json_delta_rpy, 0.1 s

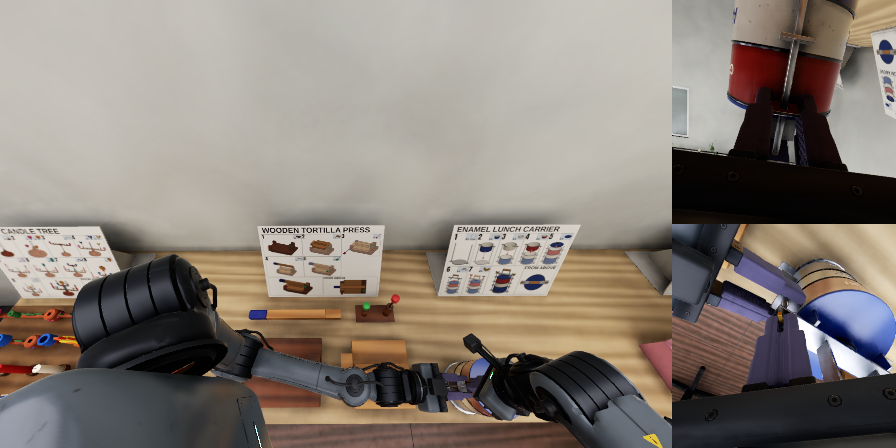R 476 -99 228, 0 0 -100, 97 24 0, 3. L 475 -97 163, 84 -49 -25, 50 86 0, 24. Base. Head 60 54. Camera 197 63 867, 29 51 -81, 87 -50 0

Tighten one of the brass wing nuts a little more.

{"right": {"rotation": {"roll": 0.0, "pitch": 0.0, "yaw": -10.7}, "grip": 0.00}, "left": {"grip": 0.00}}
